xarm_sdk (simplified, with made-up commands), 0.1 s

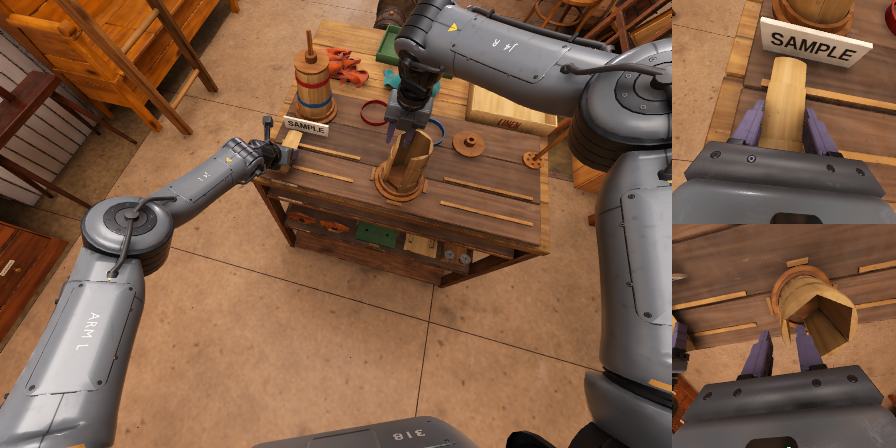R 637 -228 1052, 1 1 -100, -40 -92 -1, 34. L 764 81 887, 61 -27 -74, -39 -92 0, 53. Base. Camera 215 -8 1594, 36 -5 -93, -14 -99 0
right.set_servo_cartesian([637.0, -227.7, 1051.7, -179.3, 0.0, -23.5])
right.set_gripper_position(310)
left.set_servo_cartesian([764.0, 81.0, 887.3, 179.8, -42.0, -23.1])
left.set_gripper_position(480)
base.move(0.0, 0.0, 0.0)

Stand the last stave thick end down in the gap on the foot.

right.set_servo_cartesian([637.6, -222.7, 1074.8, -176.5, 1.5, -20.7])
left.set_servo_cartesian([757.5, 70.3, 916.6, 177.8, -44.0, -25.3])
left.set_gripper_position(380)
